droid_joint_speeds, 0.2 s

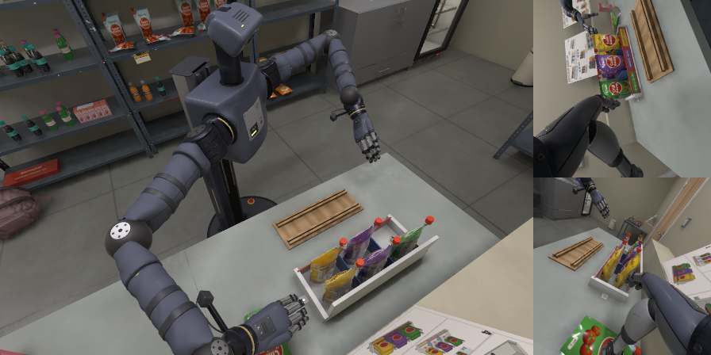R joints 113 92 -116 74 138 -81 -71, 414 -533 976, -3 26 -97, 62 76 18, 96, tips 15 -19 119, 21 113 120, 4 113 122, -13 114 117, -28 111 98. L joints 108 59 -118 123 46 -22 -11, 548 138 992, 77 0 -64, 0 100 0, 96, tips 15 19 118, 21 -112 121, 4 -113 121, -13 -114 118, -28 -112 97. Torso joints 661. Base. Camera 493 -669 1658, -30 59 -75, 91 40 -5

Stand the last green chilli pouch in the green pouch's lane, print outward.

[-0.49, -0.46, -0.34, -0.92, 0.56, -0.24, -0.23, 0.00, 0.000, 0.000, 0.000, 0.000, 0.000, 0.000, 0.000, 0.000, 0.000, 0.000, 0.000, 0.000, 0.000, 0.000, 0.000, 0.00, 0.00, 0.00, 0.00, 0.00, 0.00, 0.00, 0.00, 0.000, 0.000, 0.000, 0.000, 0.000, 0.000, 0.000, 0.000, 0.000, 0.000, 0.000, 0.000, 0.000, 0.000, 0.000, 0.000, 0.000, 0.000, 0.00]
